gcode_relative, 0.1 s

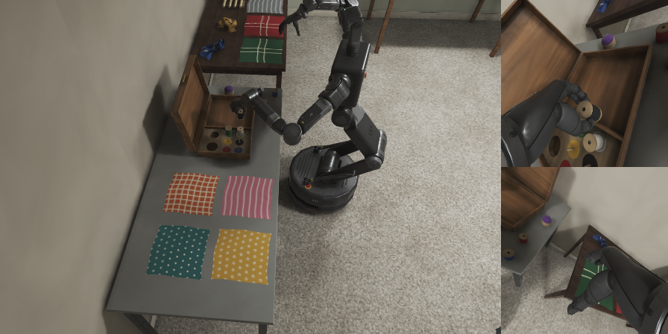R 421 -301 1122, 0 1 -100, 98 17 0, 96, tips 15 -12 123, 21 106 124, 4 106 125, -13 107 122, -28 104 102. L 534 306 937, 0 0 -100, -90 43 0, 29, tips 15 -23 124, 24 -69 125, 6 -66 125, -10 -43 56, -22 -42 51. Base. Camera -55 1702 2336, 22 -58 -78, -94 -34 -2

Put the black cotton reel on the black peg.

T1 G91 G1 X-0.2 Y0.4 Z0.2
T2 G91 G1 X-4.0 Y16.0 Z0.0 A0.0 B0.0 C0.0 S14.4
T2 M100 (index) 0.0 1.1 -0.2
